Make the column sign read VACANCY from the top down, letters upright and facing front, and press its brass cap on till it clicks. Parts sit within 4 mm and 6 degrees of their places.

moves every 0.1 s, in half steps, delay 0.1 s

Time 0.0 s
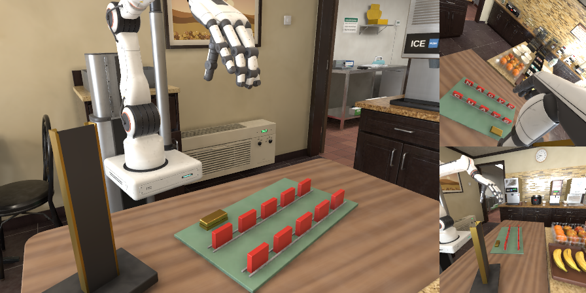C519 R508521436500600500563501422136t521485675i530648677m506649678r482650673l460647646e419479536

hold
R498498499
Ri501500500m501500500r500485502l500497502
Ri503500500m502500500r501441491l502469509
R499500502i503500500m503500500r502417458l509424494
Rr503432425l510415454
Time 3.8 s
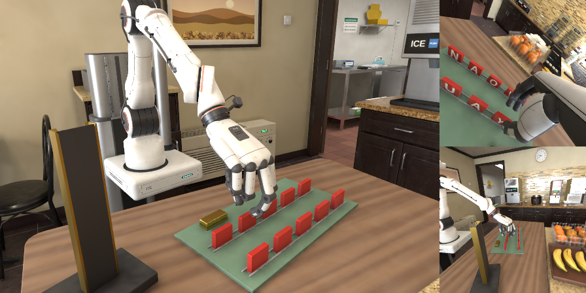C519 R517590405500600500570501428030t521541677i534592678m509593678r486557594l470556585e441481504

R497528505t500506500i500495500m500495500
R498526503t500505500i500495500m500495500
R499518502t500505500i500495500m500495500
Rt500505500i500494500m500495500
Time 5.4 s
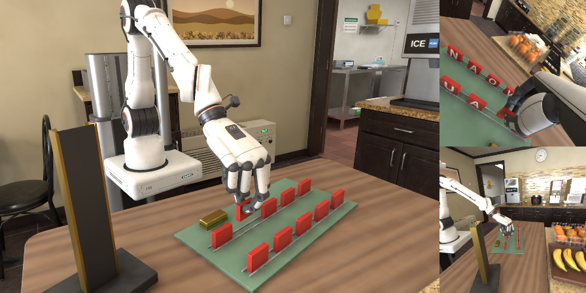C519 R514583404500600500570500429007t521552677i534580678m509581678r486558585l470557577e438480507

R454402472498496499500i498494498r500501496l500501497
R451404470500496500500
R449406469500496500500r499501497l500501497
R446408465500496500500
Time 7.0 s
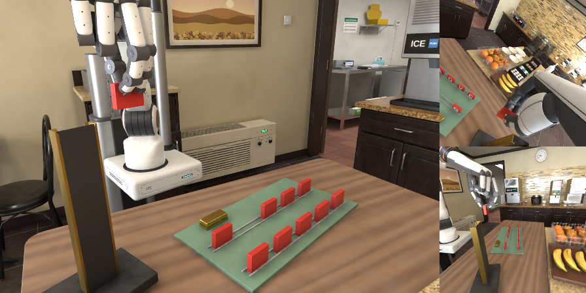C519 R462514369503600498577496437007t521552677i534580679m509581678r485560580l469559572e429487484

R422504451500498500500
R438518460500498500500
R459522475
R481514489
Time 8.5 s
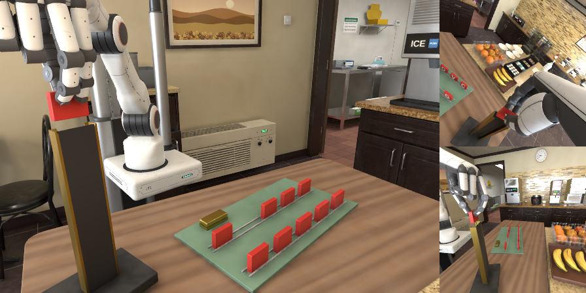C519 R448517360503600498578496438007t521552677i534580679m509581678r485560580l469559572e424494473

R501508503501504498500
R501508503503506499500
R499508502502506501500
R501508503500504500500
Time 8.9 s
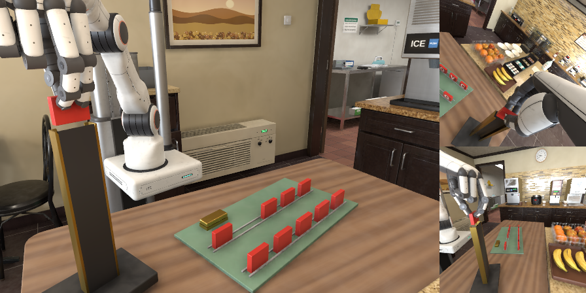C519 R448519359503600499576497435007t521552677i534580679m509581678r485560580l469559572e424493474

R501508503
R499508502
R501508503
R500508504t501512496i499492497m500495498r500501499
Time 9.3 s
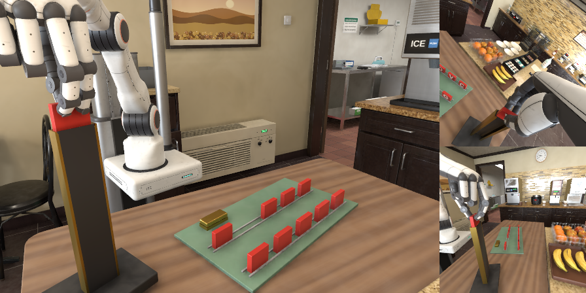C519 R448521359504600499575497434007t521552677i534580679m509581678r485560580l469559572e424492475

R500508504
R499508502
R499508502t501509498i499495499m500496499
R499508502t500503500i499499500m500499500
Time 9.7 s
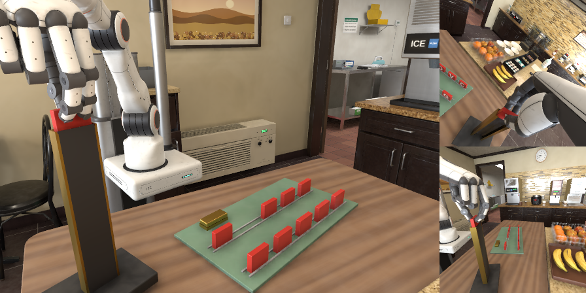C519 R448524359504600499575497434007t521552677i534579678m509581678r486561579l469559572e424491477

Rt500499500i500501500m500501500
R500500504i500501499m500501499
Rt500498499i500502499m500502499
R501498503t500498500i500503500m500503500
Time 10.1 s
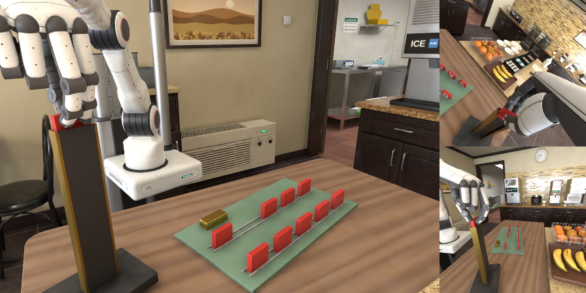C519 R448525359504600499575497434011t521550677i534581678m509583678r486561579l469559572e424491477

Rt500494500i500508500m500506500r500499502l500499502
Rt501490500i500512500m500511500r500498506l501498505
Ri500509500m500508500r500498505l501498504
Rr500498509l501498507
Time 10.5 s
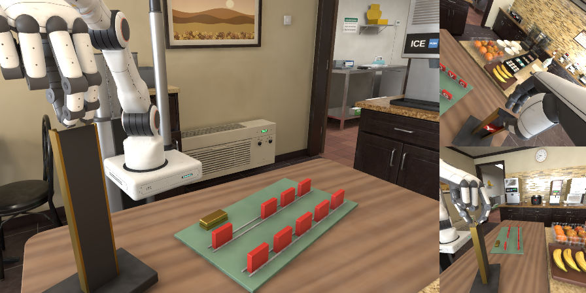C519 R448525359504600499575497434029t521542677i534592678m509592677r486559583l469557576e424491477

hold
Rr500499506l501499505
Rr500500503
Rr500500503l501500503
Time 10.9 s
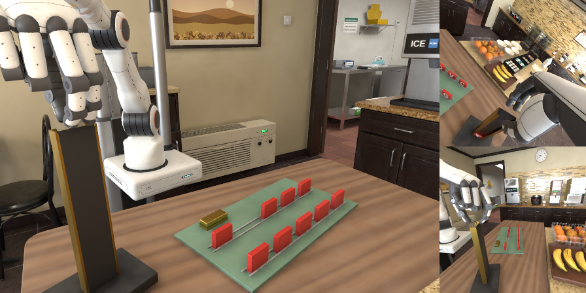C519 R448525359504600499575497434033t521539676i534594678m509594678r486557591l469555582e425491477

R502496504
R519482506
R541466512
R571474517
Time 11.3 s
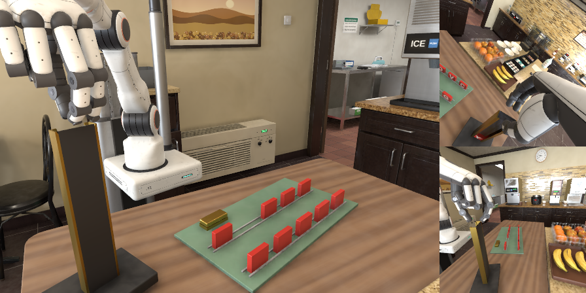C519 R452522360504600499575497434034t521539677i534594678m509594678r486557594l470555585e426491477

R594492521499502502500
R605520523501504503500
R600538522
R592556520500502500500
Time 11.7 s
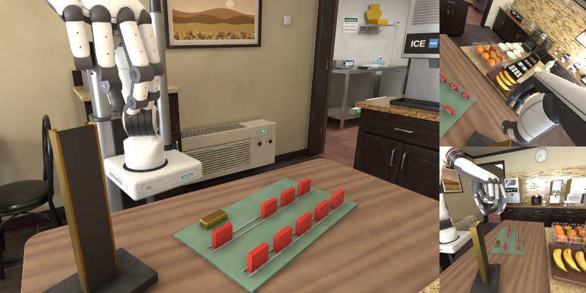C519 R471524364502600500574498433034t521539677i534594678m509594678r486557594l470555585e431489481

R586562519
R583568520498504499500
R580572518
R578580517500504500500
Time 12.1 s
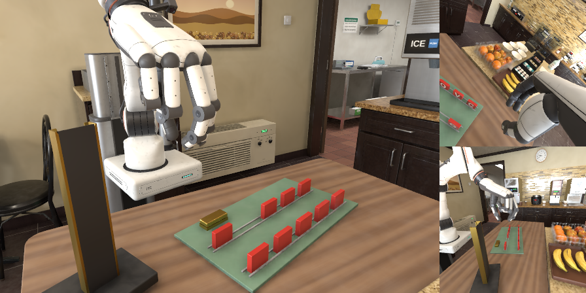C519 R489538368501600500573499431034t521539677i534594678m509594678r486557594l470555585e436487486

R572582515
R567584515498502499500
R565586516498502499500
R561590514500504500500
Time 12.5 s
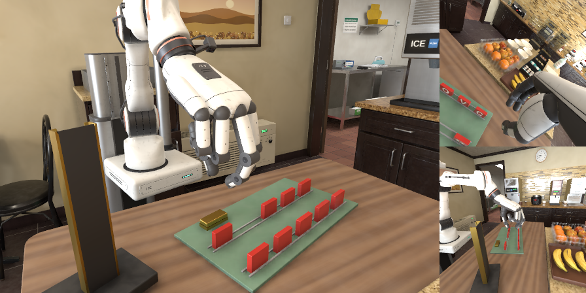C519 R507558371501600501571500430034t521539677i534594678m509594678r486557594l470555585e442487487

R558596512500504500500
R547598511
R541598509497502501500
R527584506
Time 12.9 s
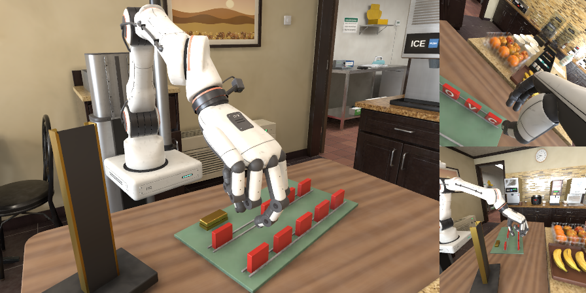C519 R518580373499600501570501428034t521539677i534594678m509594678r486557594l470555585e448490483

R514564503498502499500
R503536502
R499512502
hold
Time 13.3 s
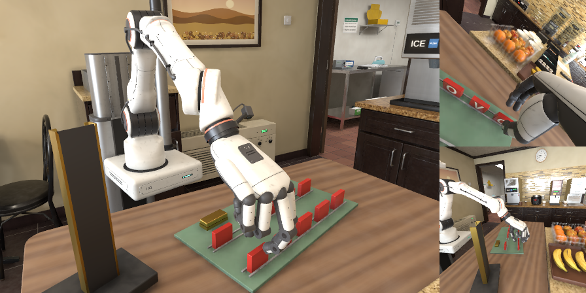C519 R520589374499600501569501428034t521539677i534594678m509594678r486557594l470555585e450491482

hold
hold
R497498501
R496498500
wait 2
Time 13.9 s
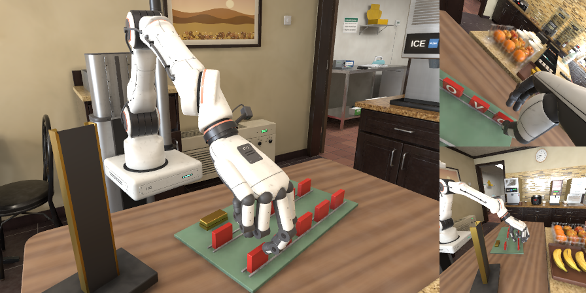C519 R520589374500600500569500428034t521539677i534594678m509594678r486557594l470555585e449491482

hold
R497508501
R495518502t500503500i500497500m500498500
R496522502t500505500i500495500m500496500
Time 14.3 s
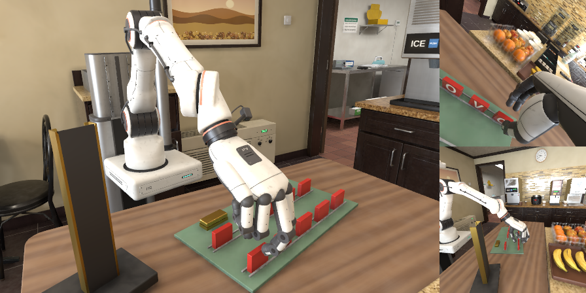C519 R519591374500600500569501428032t522540677i534593678m509593678r486557594l470555585e449492481

R499518502i500495500m500496500
R499518502t500504500i500495500m500496500
R497516501t500504500i500495500m500496500
R499510502t500504500i500494500m500496500
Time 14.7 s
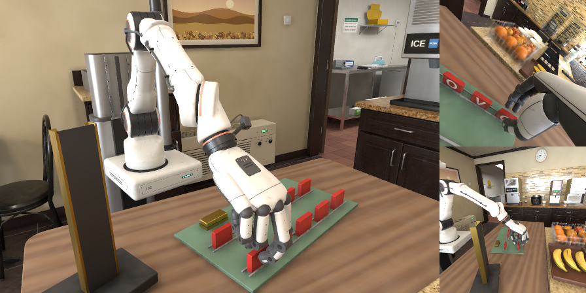C519 R519595374499600500569501428021t522545677i534586678m509588678r486557594l470555585e450492480

R499502502t500504500i500494500m500495500
Rt500504500i499494500m500495500
Rt499504500i499494500m500495500
Rt499504500i500499500m500495500
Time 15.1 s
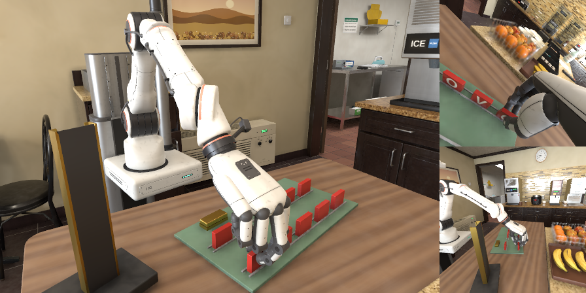C519 R519596374500600500569501428011t522549677i534580679m509583678r486557594l470555585e450492480

Rt500499500m500495500
R499496502t500503499i500496499m500499500
R497480501t501508497i499493498m500498498r500500498l500500498
R493456501t501514496i498492498m499497498r500500496l501500496
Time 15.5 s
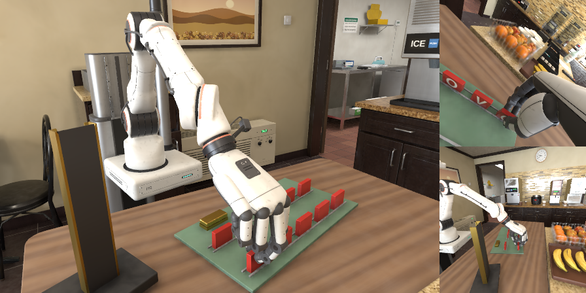C519 R519594374500600500569501428009t521549677i534578679m509580678r486557594l470555584e450492480

R480428498t501515496m499495498r500500496
R468410496500498500500m499494497r500500496l501501496
R456400493500496500500t502513496i499492497r500500496l501501496
R448402491500496500500r500500496
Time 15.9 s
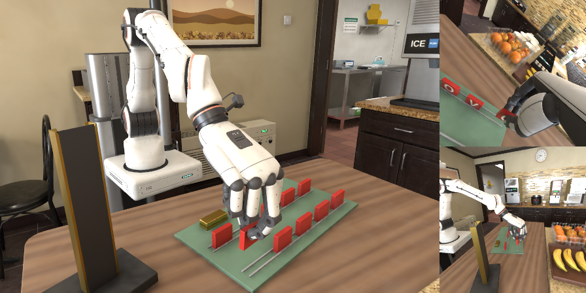C519 R515579373500600500570500428007t521551677i534579679m509580678r486557589l470556580e447489484

R443402491500496500500r500501496l500501497
R439402491500496500500r500501496l500501497
R437406490500496500500
R435404489500496500500r499501496l500501497
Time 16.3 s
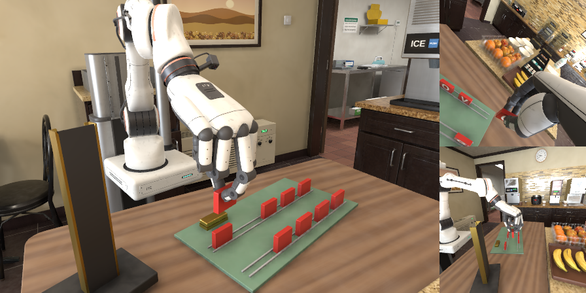C519 R501556370501600499572499431007t521551676i534578679m509580678r486558583l470557575e440486488

R432406489501496498500
R431412488501496498500
R427412486500496500500r500502499l500501499
R425414487500494500500
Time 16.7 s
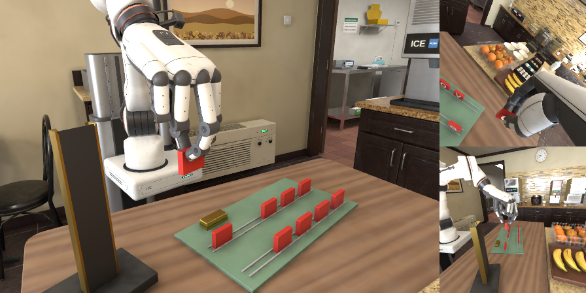C519 R489539367502600498574497433007t521551676i534578679m509580678r486558581l469558573e437486488

R422416488
R418420486500496500500r499502499
R416426487500496500500
R409438485502496501500
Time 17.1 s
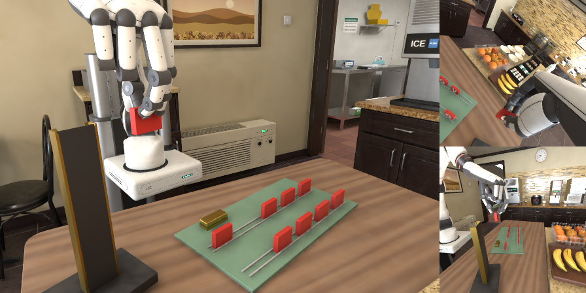C519 R470520364503600497576496435007t521551676i534578679m509580678r485561580l469559572e431489481

R404458482502496501500
R404480482500496500500
R425506487
R447522493
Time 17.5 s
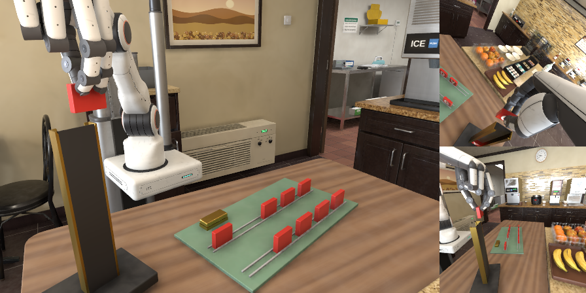C519 R451515360503600497578496437007t521551676i534578679m509580678r485561579l469559572e425494473

R476518498
hold
hold
R501500503
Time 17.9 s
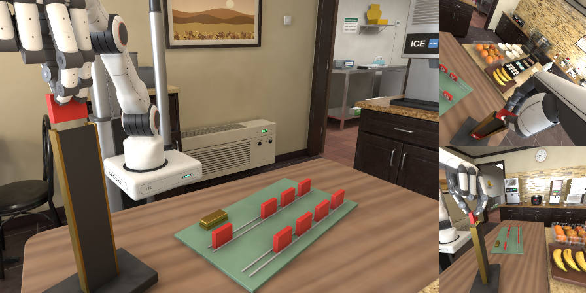C519 R448517359503600498578496437007t521551676i534578679m509580678r485561579l469559572e424494473

hold
R501502503502506501500
R502506501504512500500
R503508502505512498500
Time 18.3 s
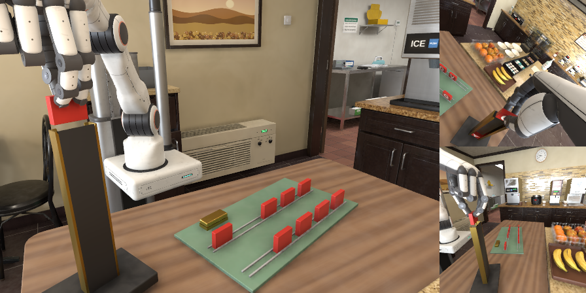C519 R448519359503600499575498434007t521551676i534578679m509580678r485561579l469559572e424494473

R502508501503510499500
R501506503
R501506503500502500500
R499508502
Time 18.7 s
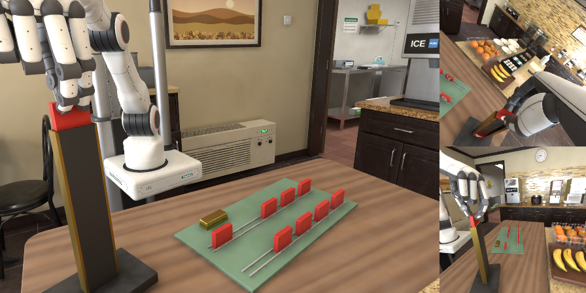C519 R448521359503600501572498431007t521551676i534578679m509580678r485561579l469559572e425493475

R499508502
R501508503t503513497i497492497
R501506503
R500508504
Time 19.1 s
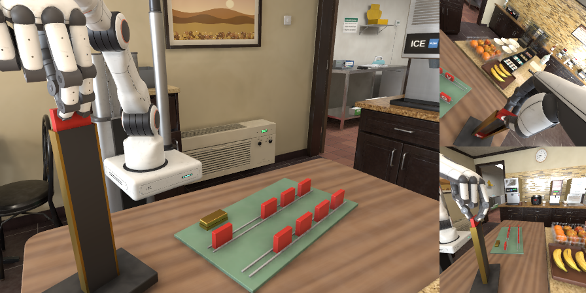C519 R448523359503600501572498431007t521551677i534578678m509580678r485561579l469559572e425492475

R498508503t502510497i499494498m500496498
R499506502t501503499i500498499m500499499
Rt500499500i500501500m500501500
R501500503t500499500i500501500m500501500
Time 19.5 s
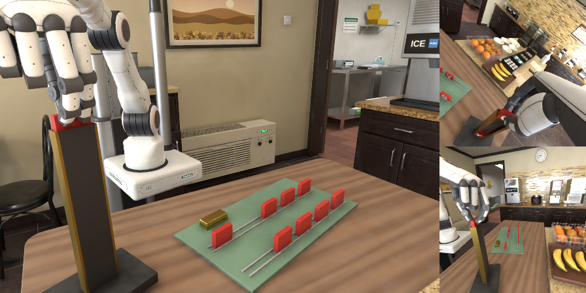C519 R448525359503600501572499431009t521550677i534579679m509581678r485561579l469559572e425492476

Rt500498500i500502500m500502500
Rt500498500i500502500m500502500
Rt500495500i500507500m500505500r500499502l500499502
Rt501491500i500513500m500511500r500500505
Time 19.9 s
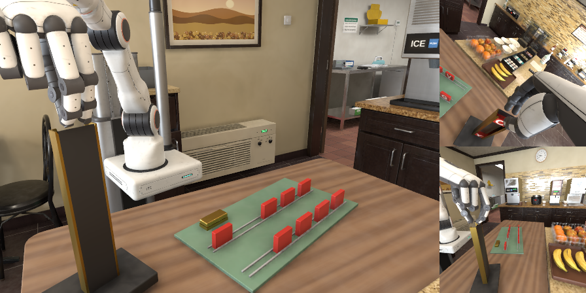C519 R448525359503600501572498431016t521546677i534582679m509584678r485561580l469559573e425492476

Rr500498505l501497507
R500498504r501495506l501499504
R502498505r501497506l501498507
Rr500498505l501499506
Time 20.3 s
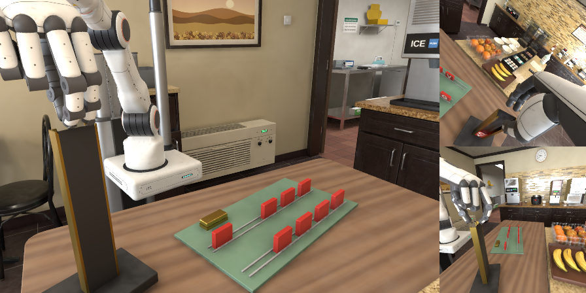C519 R448525359503600501572498431033t521539677i534593679m509594678r486556588l469556579e425491477

Rl501499505
Rr500500503
hold
R511490509r500501502
R529474519
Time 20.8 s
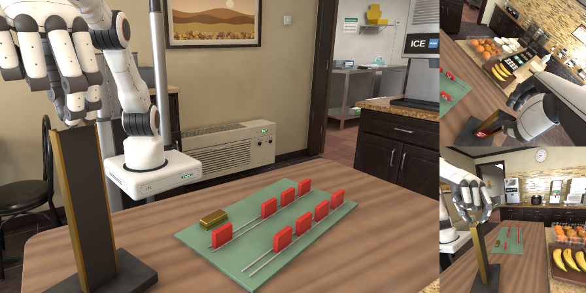C519 R448525359503600501572498431034t521539677i534594679m509594678r486556592l470555584e425491477

R555470533
R580484545r500500501
R594504553500502500500
R594516553
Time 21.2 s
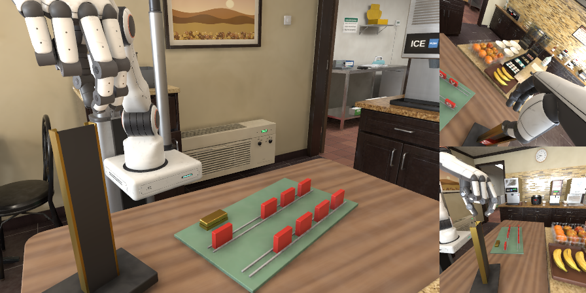C519 R462521367503600501572499430034t521539677i534594679m509594678r486557594l470555584e430486486

R592524552
R590530551
R589534550500500500500
R587536549
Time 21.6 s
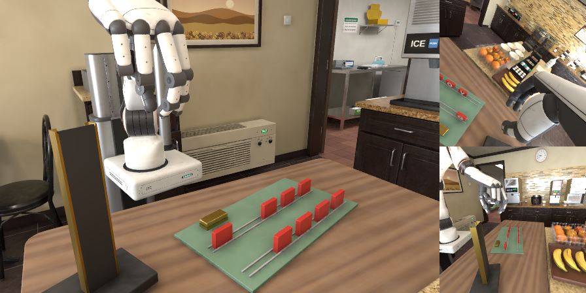C519 R482527378503600501571499430034t521539677i534594679m509594678r486557594l470555584e434482497

R589540550498502499500
R587540549
R589542550500500500500
R587544549500500500500
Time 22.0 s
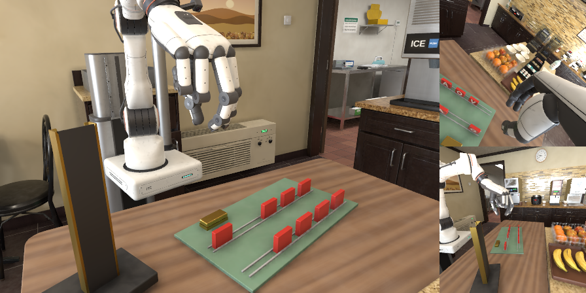C519 R502536388502600501570499429034t521539677i534594679m509594678r486557594l470555584e436480504

R583546547
R585546548
R587548549500502500500
R583548547
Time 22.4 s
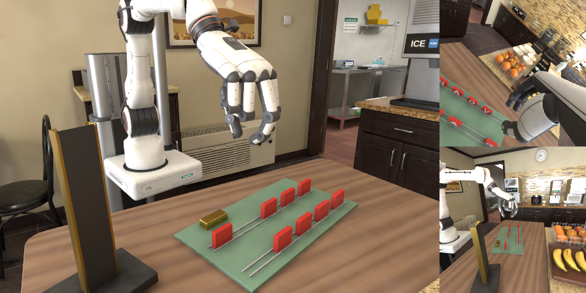C519 R521547398501600501570500429034t521539677i534594679m509594678r486557594l470555584e440480506

R583548547
R582550546
R583552545498500499500
R584552546
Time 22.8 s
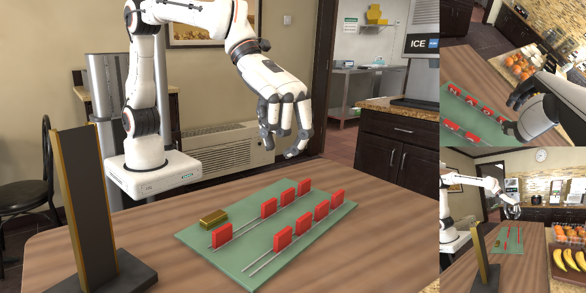C519 R539558408500600501570500428034t521539677i534594679m509594678r486557594l470555584e445481505

R583554547
R580552545501502498500
R580554545
R581556544498502499500
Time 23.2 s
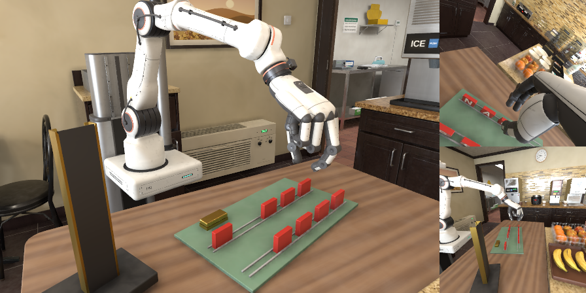C519 R557570418500600501569501427034t521539677i534594679m509594678r486557594l470555584e454484503

R579558543
R577560543
R566556538
R547546527
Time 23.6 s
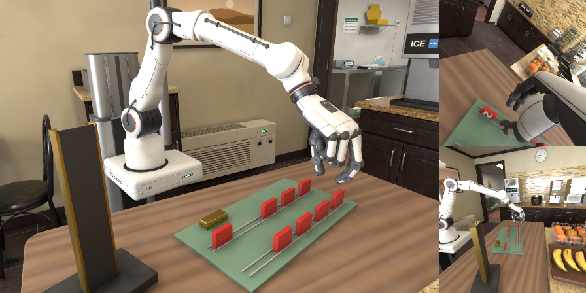C519 R573581426499600500568501427034t521539677i534594679m509594678r486557594l470555584e463488501

R528530516
R509512505501500498500
hold
hold
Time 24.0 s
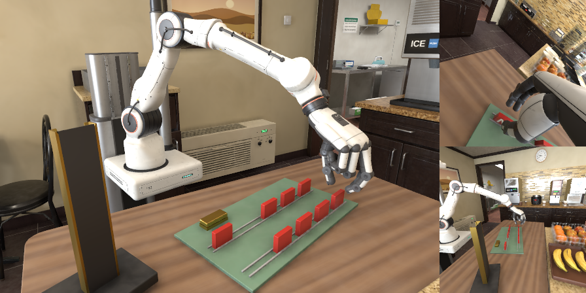C519 R580589431499600500568501427034t521539677i534594679m509594678r486557594l470555584e469491500

hold
hold
hold
R495498497
hold
